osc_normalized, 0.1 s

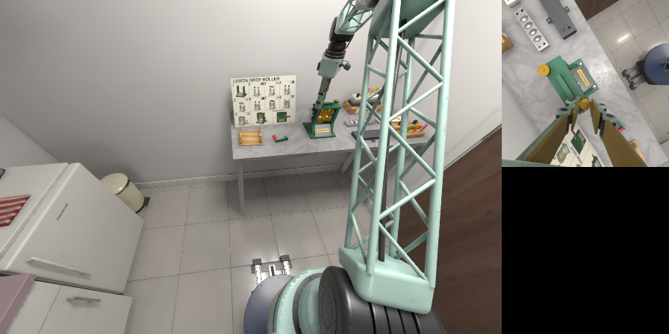R 935 -303 213, -1 -1 -100, -77 64 0, 27. Base. Camera 57 201 741, 64 -8 -76, -12 -99 0

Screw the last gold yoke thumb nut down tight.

[0.000, 0.000, 0.000, -0.009, -0.003, -0.099, 0.85, 0.000, 0.000, 0.000]
